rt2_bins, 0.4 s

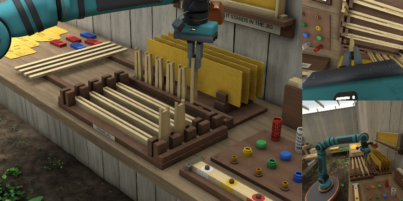R 662 -423 1040, 0 1 -100, -16 99 1, 9. Base. Camera -499 -1037 1550, 76 50 -43, 54 -84 -2

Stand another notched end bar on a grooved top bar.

0 95 109 121 128 128 60 255 128 128 128
